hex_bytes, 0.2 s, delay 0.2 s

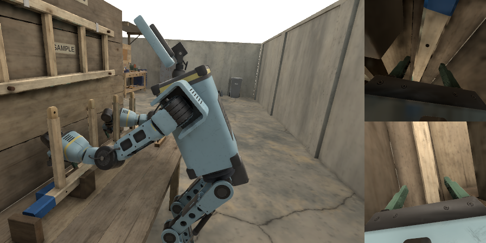R -463 546 1420, 8 90 43, 99 0 -17, 93. L -548 544 948, 6 92 39, -99 -1 17, 74. Base. Camera 620, 2 27 96, 100 -6 0

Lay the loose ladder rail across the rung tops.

7AC7FD8C18008008002878527F58D080A80A7FC53C800800800
